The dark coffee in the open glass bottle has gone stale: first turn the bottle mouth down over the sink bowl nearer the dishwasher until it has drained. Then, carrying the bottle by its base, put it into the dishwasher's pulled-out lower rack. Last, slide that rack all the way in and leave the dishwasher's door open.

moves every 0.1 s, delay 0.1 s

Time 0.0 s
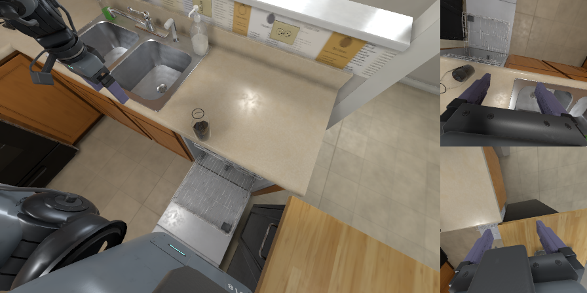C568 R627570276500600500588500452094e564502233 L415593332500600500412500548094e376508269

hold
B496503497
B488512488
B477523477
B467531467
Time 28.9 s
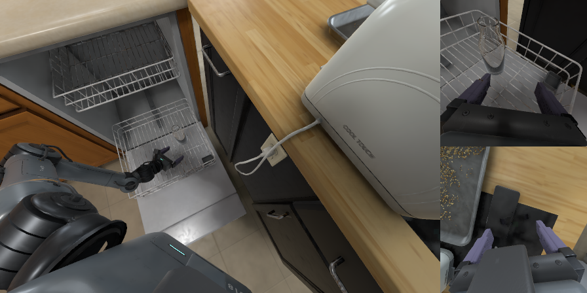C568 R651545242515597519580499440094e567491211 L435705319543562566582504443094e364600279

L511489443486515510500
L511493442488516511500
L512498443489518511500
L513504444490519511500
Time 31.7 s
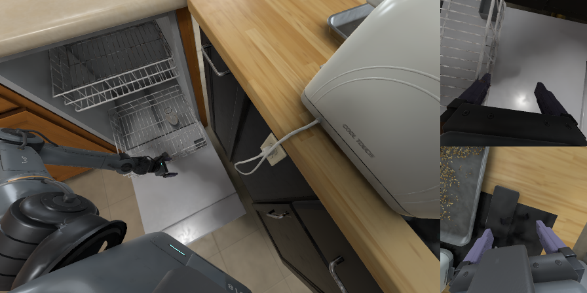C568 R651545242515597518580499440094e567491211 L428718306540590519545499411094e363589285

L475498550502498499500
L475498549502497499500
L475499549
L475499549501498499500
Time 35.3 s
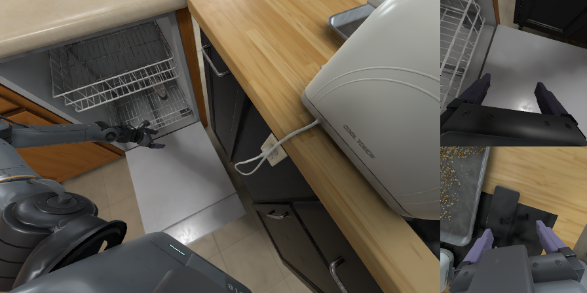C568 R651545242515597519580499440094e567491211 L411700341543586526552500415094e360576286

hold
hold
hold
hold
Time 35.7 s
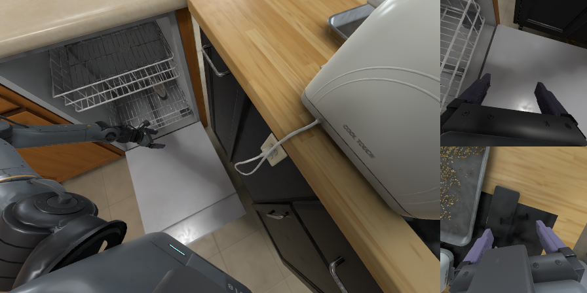C568 R651545242515597519580499440094e567491211 L411700341543586526552500415094e360576286

hold
hold
hold
hold
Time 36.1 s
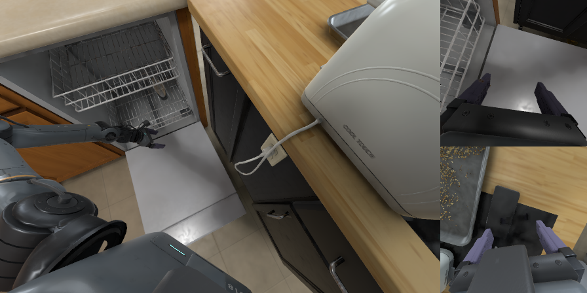C568 R651545242515597519580499440094e567491211 L411700341543586526552500415094e360576286

hold
hold
hold
hold
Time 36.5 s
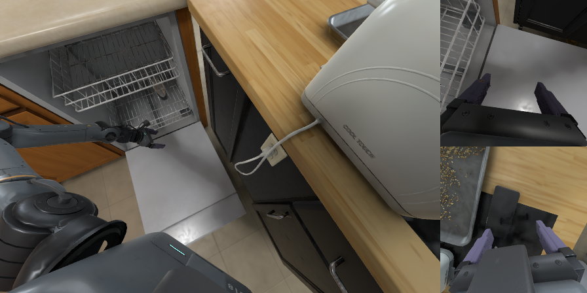C568 R651545242515597519580499440094e567491211 L411700341543586526552500415094e360576286

hold
hold
hold
hold
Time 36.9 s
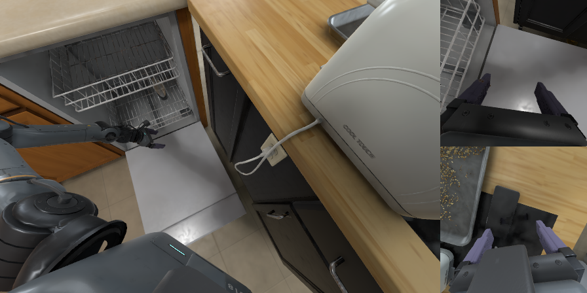C568 R651545242515597519580499440094e567491211 L411700341543586526552500415094e360576286

done
